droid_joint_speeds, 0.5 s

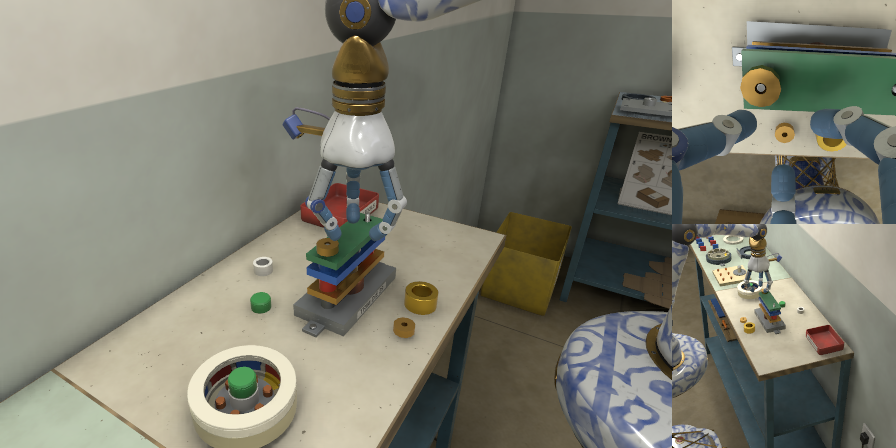R joints -19 20 0 90 0 69 137, 501 149 151, 1 -1 -100, -46 -89 0, 43, tips 0 -30 146, 26 14 147, -26 14 146. Torso joints 466. Base. Camera 252 610 431, 46 -75 -47, -86 -52 0

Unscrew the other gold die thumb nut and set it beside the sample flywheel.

[-0.66, 0.30, -0.93, -0.23, 0.47, 0.07, 1.16, 0.70, 0.000, 0.000, 0.000, 0.000, 0.000, 0.000, 0.000, 0.000, 0.000, -0.002, 0.000, 0.000, 0.000]
